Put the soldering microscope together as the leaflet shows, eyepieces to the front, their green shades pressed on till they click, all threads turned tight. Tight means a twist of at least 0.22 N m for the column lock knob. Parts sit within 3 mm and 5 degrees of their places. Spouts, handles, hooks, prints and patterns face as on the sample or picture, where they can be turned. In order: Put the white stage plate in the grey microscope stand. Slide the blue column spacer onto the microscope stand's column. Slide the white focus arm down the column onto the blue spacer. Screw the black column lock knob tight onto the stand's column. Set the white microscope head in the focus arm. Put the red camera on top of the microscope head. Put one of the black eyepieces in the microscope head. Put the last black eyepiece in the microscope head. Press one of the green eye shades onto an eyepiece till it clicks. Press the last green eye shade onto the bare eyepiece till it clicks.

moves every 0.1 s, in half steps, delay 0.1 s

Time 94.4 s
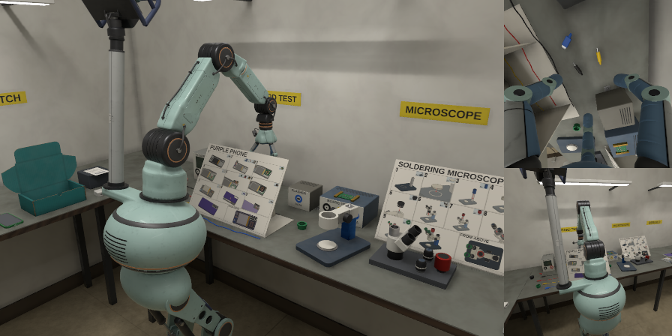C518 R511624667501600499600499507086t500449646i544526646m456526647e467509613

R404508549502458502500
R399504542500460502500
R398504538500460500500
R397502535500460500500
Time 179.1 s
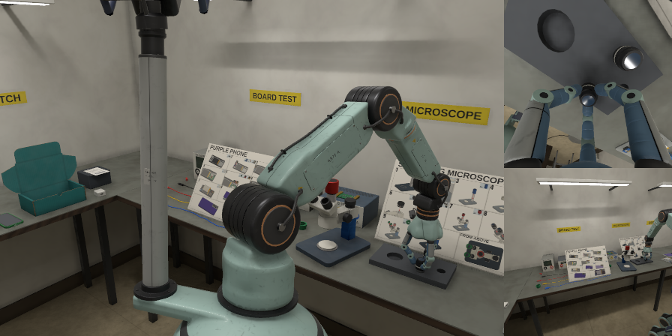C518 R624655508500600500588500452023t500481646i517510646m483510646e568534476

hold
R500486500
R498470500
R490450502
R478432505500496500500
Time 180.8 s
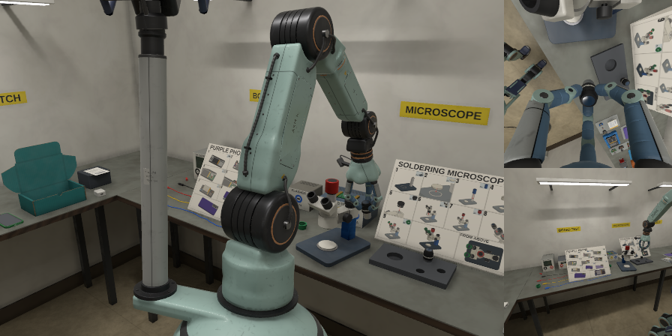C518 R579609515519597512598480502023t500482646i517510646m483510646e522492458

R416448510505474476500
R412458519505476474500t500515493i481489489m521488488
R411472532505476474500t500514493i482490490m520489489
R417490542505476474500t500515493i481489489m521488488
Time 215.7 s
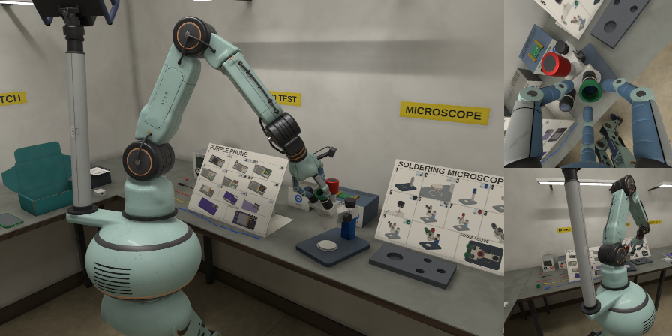C518 R548603529548582532457554428051t500467647i529516647m471517646e460494533

R435466528488492511500
R423480549481488516500
R423494560477482517500
R428502563475478518500
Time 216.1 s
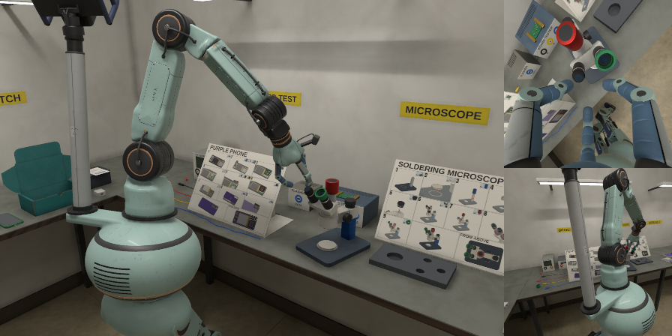C518 R533597536538588527458542420052t500466647i530517647m471517646e446489539

R433508561477474515500
R435510561479472515500
R437512561481472516500
R438516563481472516500
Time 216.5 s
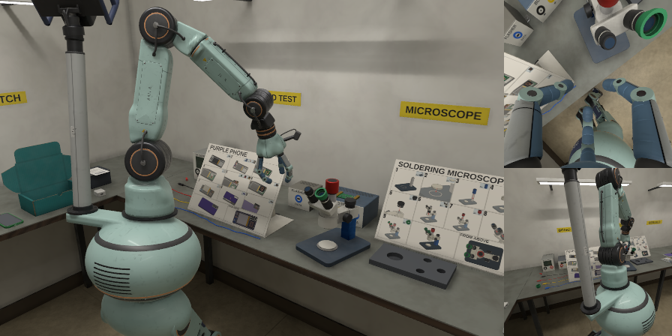C518 R518599549525596516471523407052t500466647i530517647m471517646e435487544

R440518562481472516500
R440516562483472518500
R441518560486472519500
R442520562487470517500
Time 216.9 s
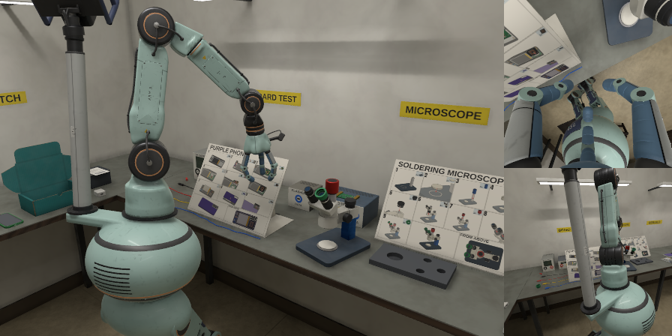C518 R504603562510599506489507401052t500466647i530517647m471517646e431486545

R437522567491468514500
R431522568494468510500
R427526571497466507500
R424526574501466504500
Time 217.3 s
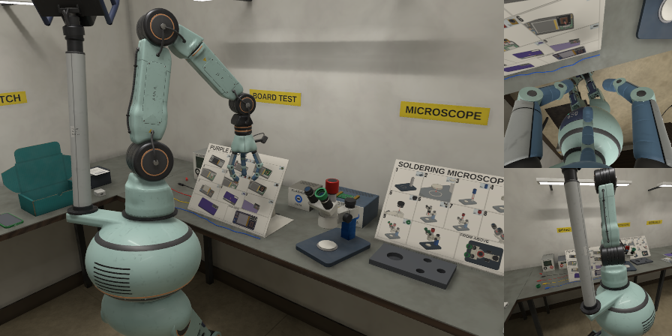C518 R490608576501600499513499401052t500466647i530517647m471517646e432487547

R424526576502464502500
R424526576502464502500
R424526576502466502500
R424524576502466502500
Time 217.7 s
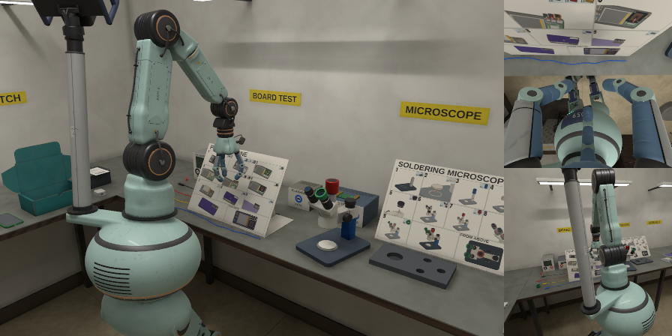C518 R473614592501600499538499408052t500466647i530517647m471517646e431487550

R425522578502464502500
R425520578502464502500
R425518580502464502500
R423516580500464502500
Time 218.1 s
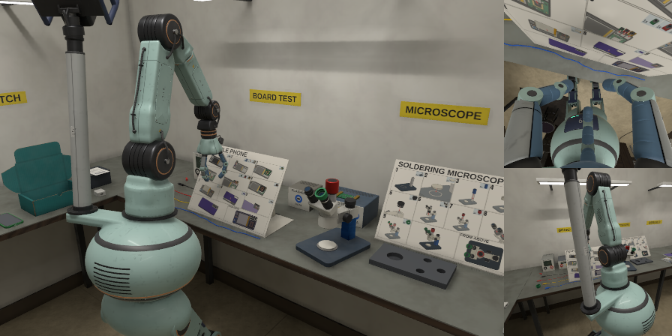C518 R454619610501600499564499423052t500466647i530517647m471517646e432490559

R425516578500466502500
R425516580503466503500
R425514580503464503500
R423514580502464502500
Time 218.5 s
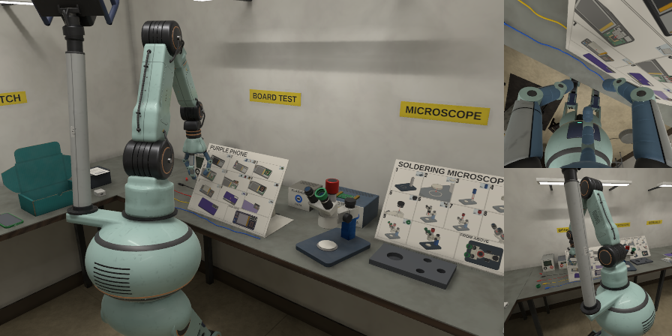C518 R440621625501600499580499440052t500466647i530517647m471517646e430493567

R423516580500464502500
R425518580500466502500
R427520579502466502500
R425520578502464502500
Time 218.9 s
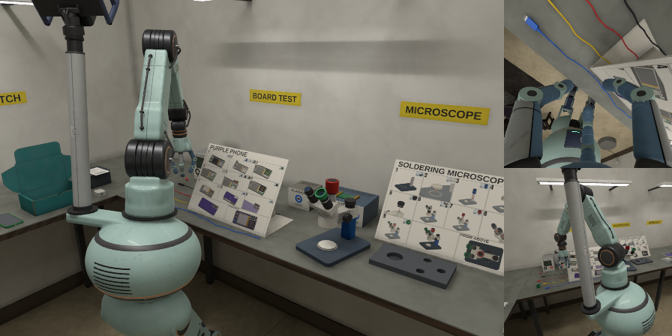C518 R423625641501600499593499463052t500466647i530517647m471517646e426499580

R425522578500464502500
R427524577500466502500
R426528575500466502500
R426532575502464502500
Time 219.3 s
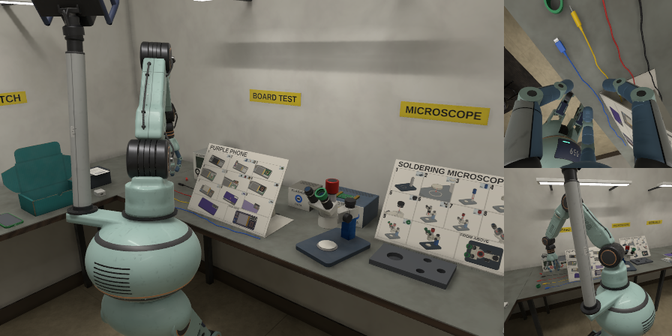C518 R406630658501600499599499489052t500466647i530516647m471517646e419508593

R428536575502464502500
R430538573502466502500
R431544570500468502500
R434550565500472502500
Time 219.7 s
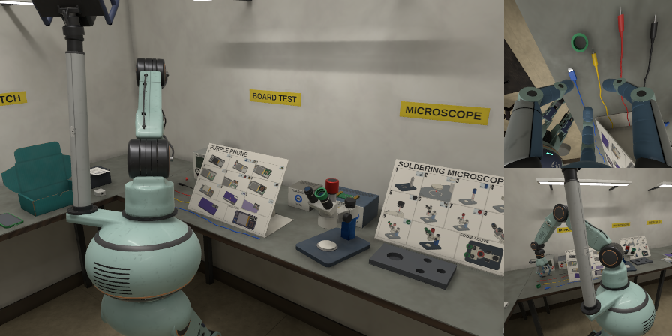C518 R388639675501600499598500518052t500466647i530516647m471517646e408526608

R448552554502482500500
R461550539502490500500
R480540523
R492528510502498502500
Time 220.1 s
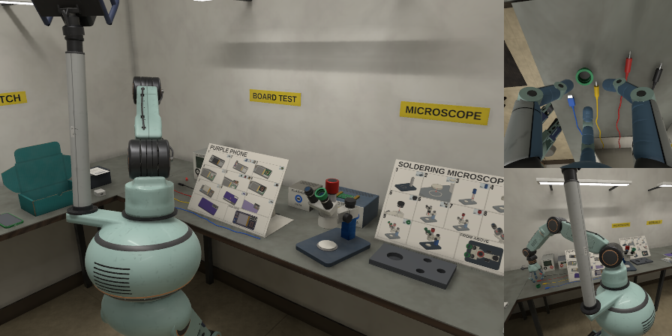C518 R380648684501600499596499527052t500466647i530516647m471517646e403538614

R498514502
hold
R500500500
hold
hold
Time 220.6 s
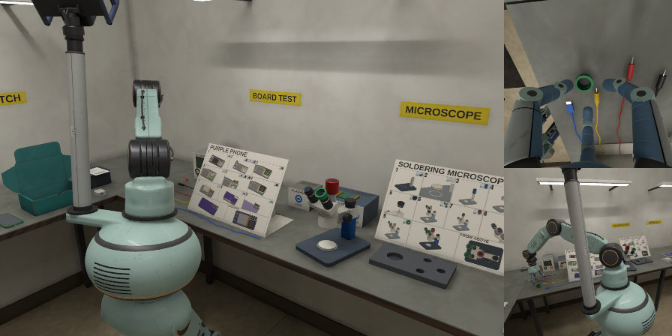C518 R379651684500600500596500528052t500466647i530517647m471517646e402541615

R497510497
R494522493
R494536491
R496544493498500502500
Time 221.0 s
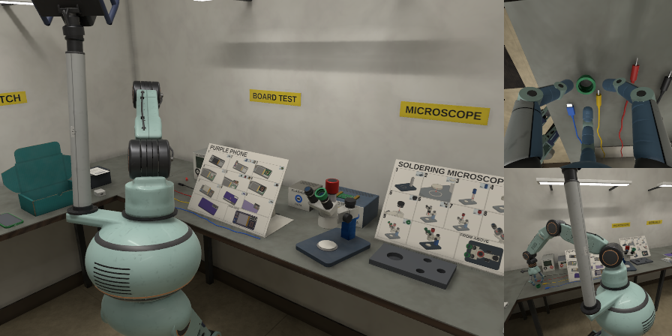C518 R378655683500600500596500528052t500466647i530517647m471517646e401543616

R499540496
R500526500500500500500
R500512500
hold
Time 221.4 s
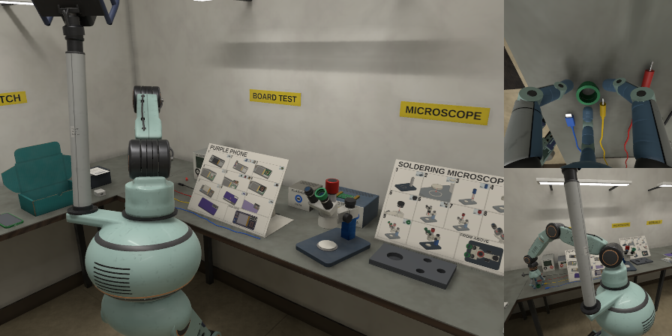C518 R378661683500600499596500528052t500466647i530517647m471517646e401547617

hold
Rt500505500i495498500m504498500
hold
Rt500505500i495498500m504498500
Rt500505500i495497500m504498500
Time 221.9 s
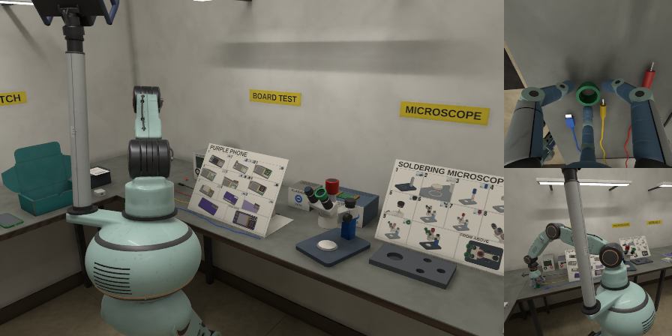C518 R378662683500600500596500528046t500470647i527515647m473516646e401547617

Rt500505500i495497500m504498500
Rt500505500i495497500m504498500
Rt500505500i495497500m504498500
Rt500507498i490494496m509495497
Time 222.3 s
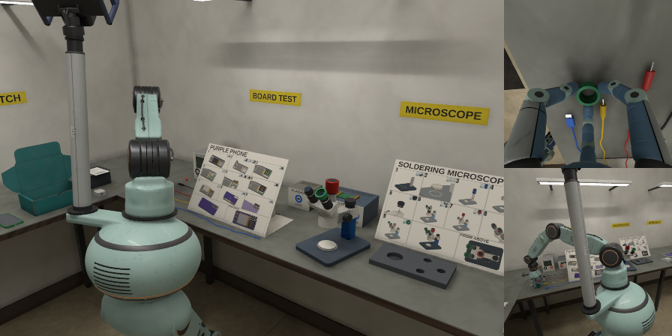C518 R378661683500600500596500528036t500475647i522513647m477514647e401547617

Rt500522489i472484482m527484484
Rt500534478i459476465m540477467
Rt500537474i457475459m544475461
Rt500536475i458474460
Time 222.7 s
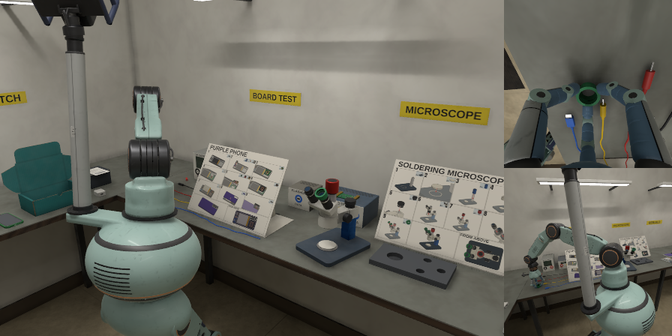C518 R378662683500600500596500528030t500478646i519512646m478512646e401547617

Rt500535476i459474461m543476462
Rt500534477i459473461
Rm544476462
R500498500
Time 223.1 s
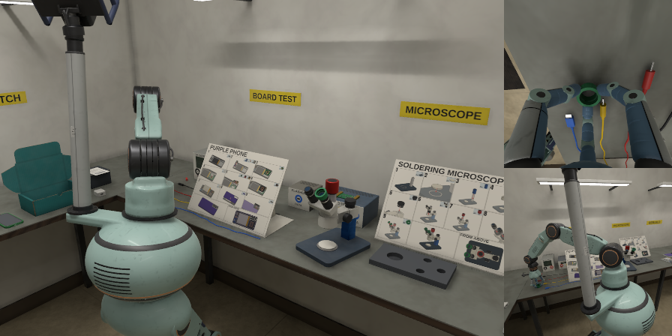C518 R378662683500600500596500528030t500479645i518513646m478512646e401547617

R500486500
R505472495
R522454479500502500500
R541440462500504500500
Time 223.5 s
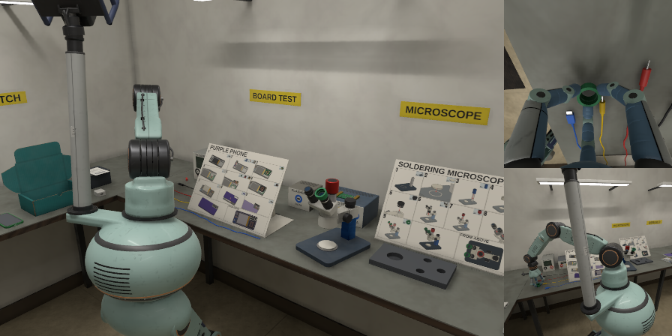C518 R378659682500600500596500528030t500479645i519513646m478512646e401544616

R558438447500508500500
R570446436500510500500
R575454431498514500500
R577458430498516500500
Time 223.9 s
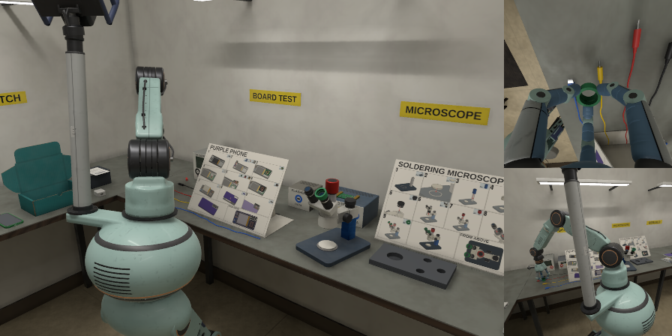C518 R390646672500600501597500523030t500479645i519513646m478512646e409527608

R577462428498516498500
R576466426498516498500
R578468426498516498500
R578470426498516500500
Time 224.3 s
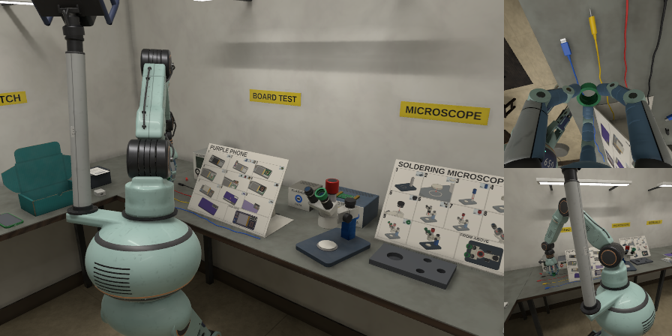C518 R407638657499600500599500511030t500479645i519512646m478512646e418512597

R578472426498516500500
R578472426500516498500m544477461
R578474426498516498500
R576476426498516498500
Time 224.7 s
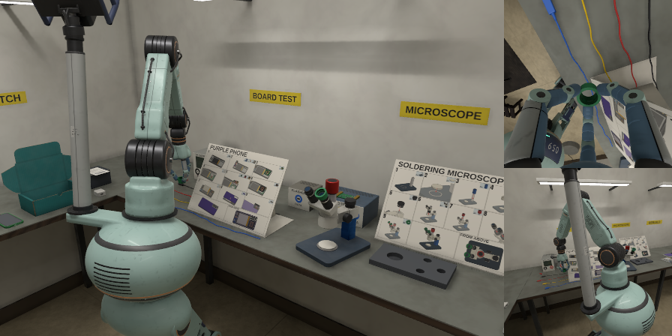C518 R424632641499600501600501499030t500479645i519512646m479513646e426502585

R578476426498518498500
R578476426498518498500
R582476425500516500500
R580478425500516500500
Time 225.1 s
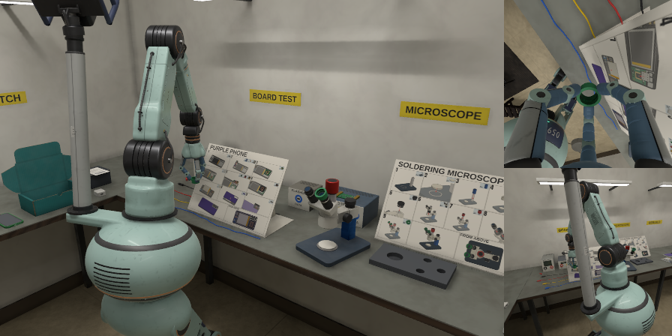C518 R441626625500600500599500486030t500479645i520512646m479514645e431495572

R580478425498516498500
R582478427498516498500
R583478429498516498500
R583476429498516498500
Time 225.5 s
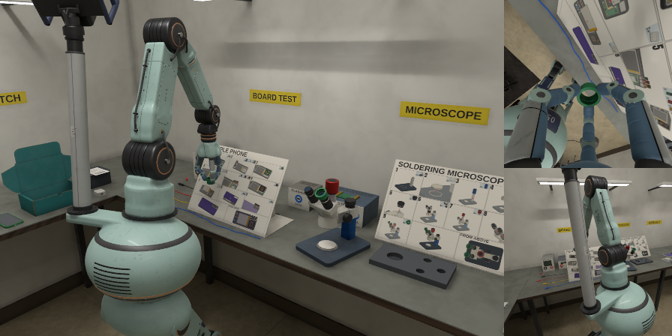C518 R459621609499600501597501474030t500479645i520512646m479514645e434491561

R583476431498516498500
R583476431498516498500
R583474431500518498500
R583474429501516496500
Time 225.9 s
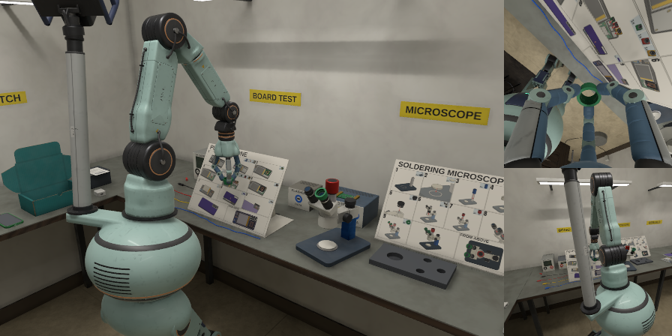C518 R477616593499600500593501462030t500479645i520512646m479514645e435489554

R582472427506516489500m542475462
R580470425510516481500
R576468424515516476500
R574468425517516476500
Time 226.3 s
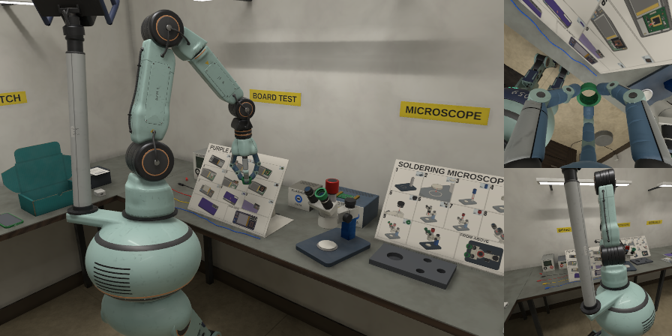C518 R495610578506600506587497451030t500479645i519512646m479513645e434487548

R573468423517516476500
R573468421518516478500
R572468419520516477500
R572470419522516477500
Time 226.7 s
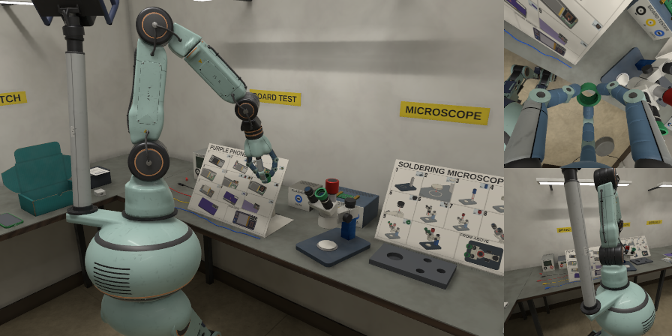C518 R511603562524595518580492440030t500479645i519512646m479513645e431486545

R573474421522516477500
R572482425520512479500
R569496440517508482500
R561510460511506485500
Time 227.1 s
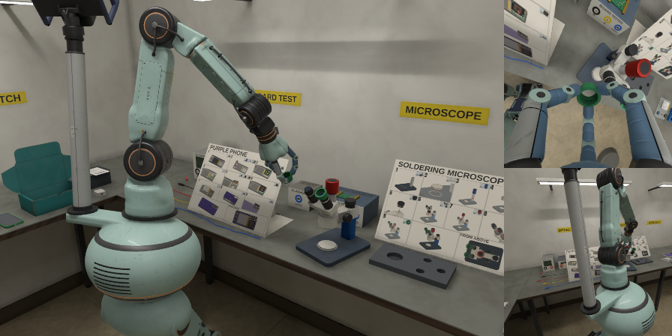C518 R527597545541586530571491430030t500479645i519512646m479513645e437487542

R541516481506502490500
R522516497
R509510504
hold
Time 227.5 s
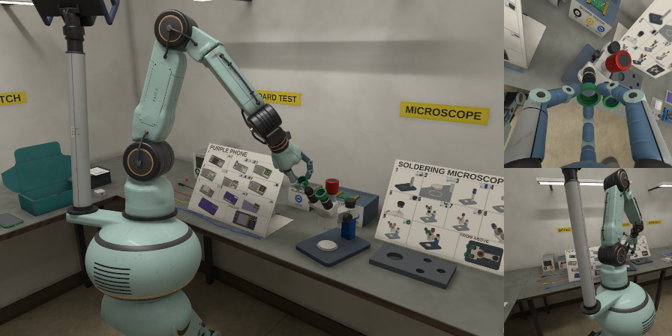C518 R537600540547581534569490428030t500479645i519512646m479513645e448489539

R500500500500502498500
hold
R500500500500500500500
hold
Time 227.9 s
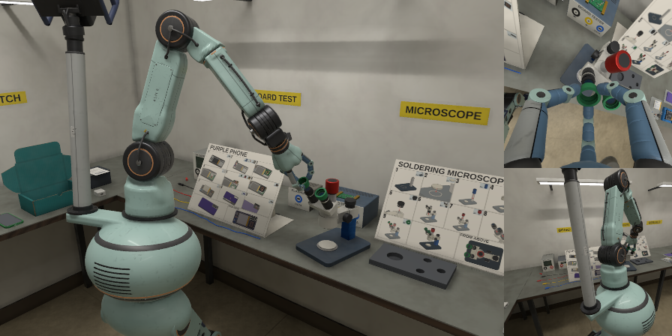C518 R537600540548581534568489428030t500479645i519512646m479513645e448489539

hold
R503508505
R508514510
R513518512
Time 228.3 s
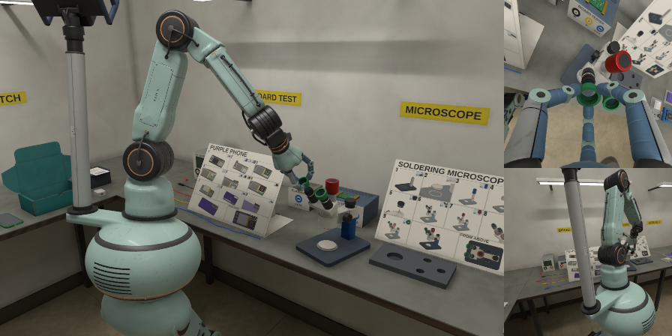C518 R538601540548581534569490428030t500479645i519512646m479513645e449489539

R513520512
R512518510t500533478m543476461
R510514506
R509514504
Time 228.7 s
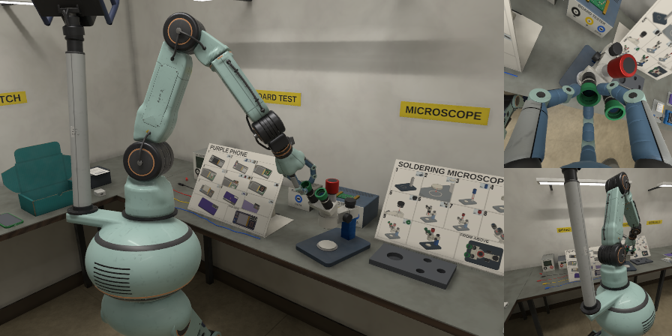C518 R540605543548581534569490428030t500479645i519512646m479513645e453491539

R509514504
R511518506
R516524507i457476461m542476463
R518526508t500535477i457476461m541476465
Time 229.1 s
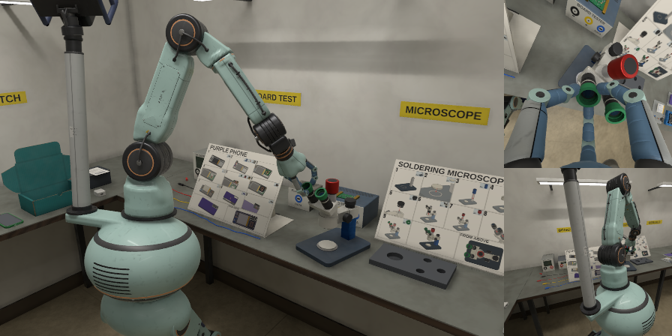C518 R541606543548581534568489428029t500478645i520511646m480513644e455492539

R518526508
hold
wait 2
R514520507
R509514504
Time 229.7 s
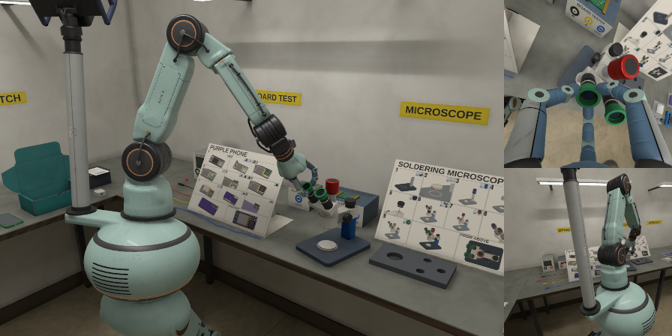C518 R541607543548581534569489428029t500478645i520511645m480512644e456492539

R505506503498502502500
R498498500
R496494499500502502500
R496490499
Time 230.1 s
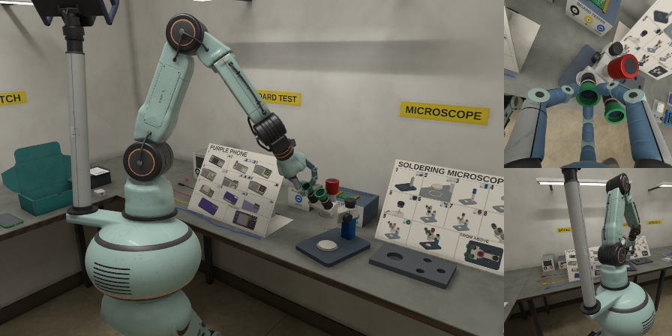C518 R541606543548581533568490428030t500478645i519512645m479512645e455491539

R496492499m543476463
R496496499
hold
hold
Ri459474462m543477463
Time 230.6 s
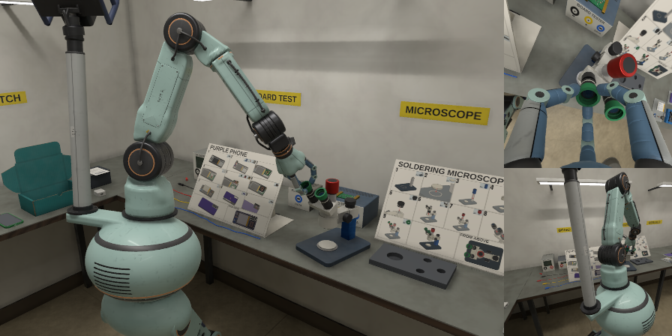C518 R540605543548581533568490427030t500478645i519512645m479511645e453491539

hold
hold
R502504502
R505508503
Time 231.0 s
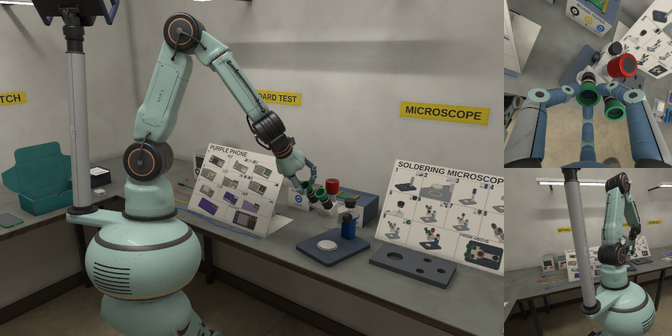C518 R540605543548581533568490427030t500478645i519511645m479512645e453491539

R504508501
R504504499
R503502497
R503502497
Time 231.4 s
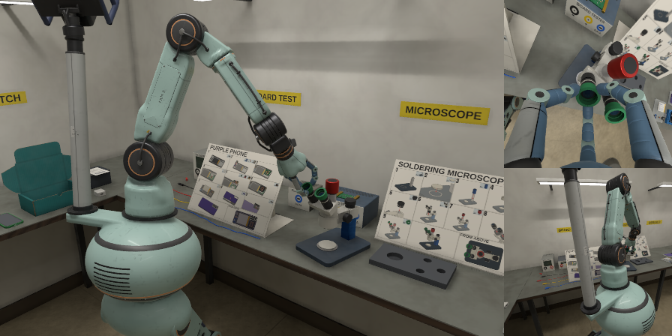C518 R541606543548581533568490427030t500478645i519511645m479512645e455491539

R503502497
hold
R502502500
R500502502
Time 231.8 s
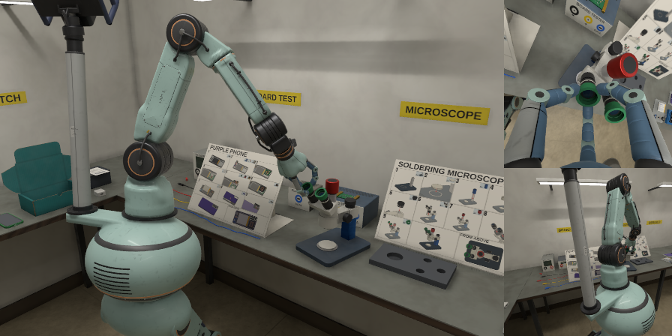C518 R541606543548581534568490427030t500478645i519511645m479512645e455492539

hold
Ri459474462m543477462
hold
hold
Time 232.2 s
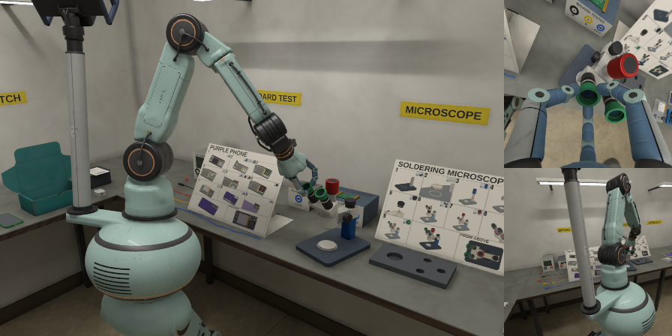C518 R541606543548581533568490427030t500478645i519511645m479512645e455492539

hold
R503500497
hold
R503502497
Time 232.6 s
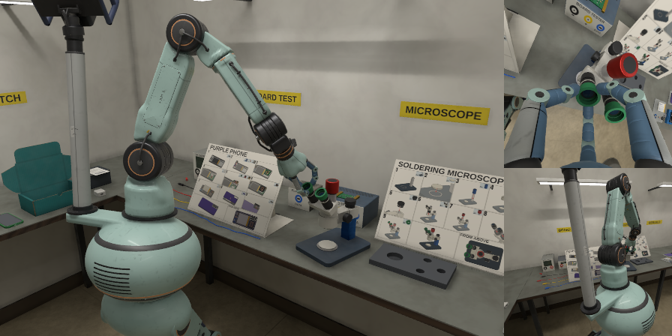C518 R541606543548581533568490427030t500478645i520511645m480512645e455492539

R503502497
hold
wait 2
R502502502
hold
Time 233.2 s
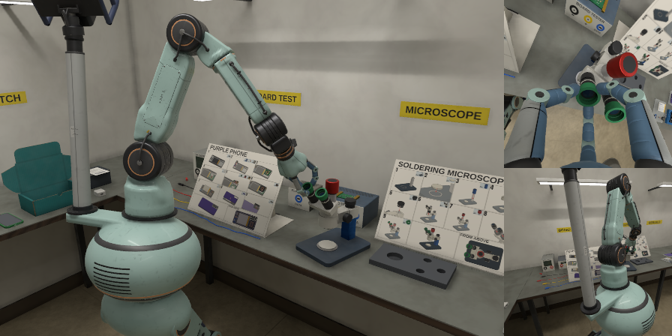C518 R541606542548581534568490427030t500478645i520511645m480512645e455492538

hold
Rt500527484i465480474m535481474
Rt500510496i487492494m514493494
Rt500499500i501500500m499500500
Rt500497500i502501500m498501500
Rt500496500i504502500m497502500
Rt500493500i507504500m495504500
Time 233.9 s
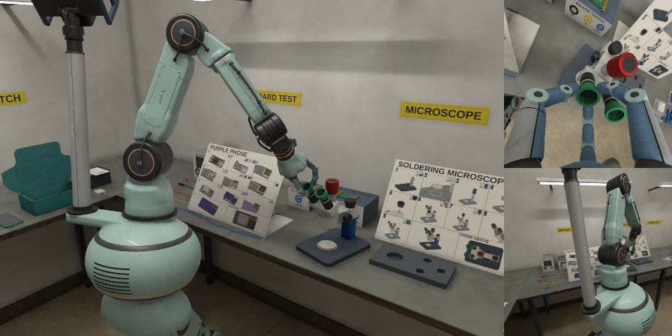C518 R541606542548581533568490427034t500475645i522512646m477513645e455492539

Rt500492501i507504500m494504501
Rt500495501i504503500m496502501
R498498498i501501501
R495492497
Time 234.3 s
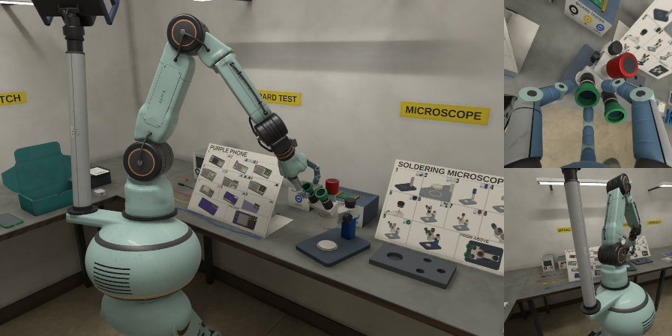C518 R542606543548581533568490427049t500468646i528516646m472517646e455492539

R490482494
R485464489
R481446486
R479432486
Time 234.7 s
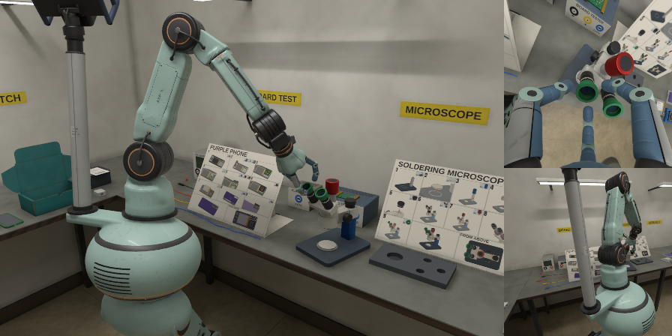C518 R540602541548581533568490427049t500467646i528516647m472517646e451490539

R481424488
R485434489
R488448490
R493464495
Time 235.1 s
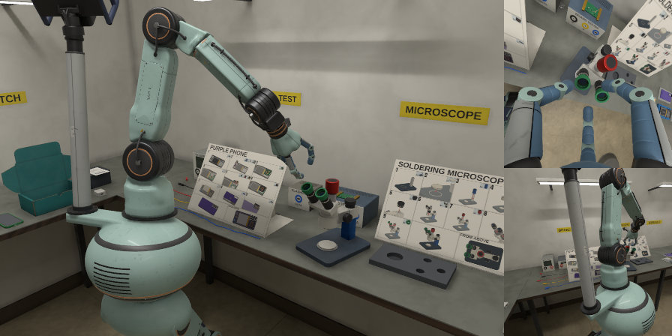C518 R535586538548581533568490427049t500467646i528516647m472517646e436487541

R495478497
R500490498
hold
hold
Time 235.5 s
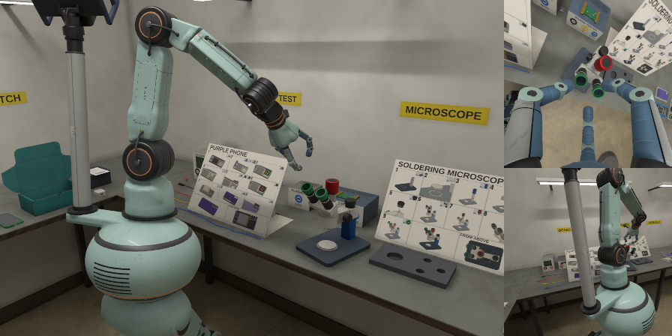C518 R534582537548581533568490427049t500467646i528516647m472517646e434486541

hold
hold
hold
hold
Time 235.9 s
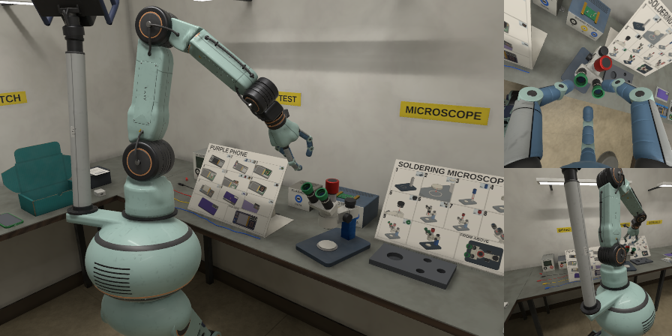C518 R534582538548581533568490427049t500467646i528516647m472517646e434486541

hold
hold
hold
hold
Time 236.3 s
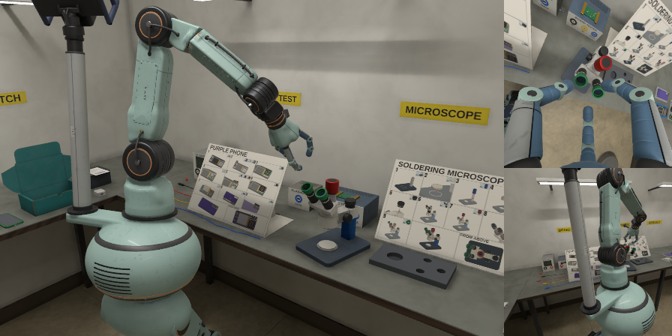C518 R535582538548581533568490427049t500467646i528516647m472517646e434486541

done
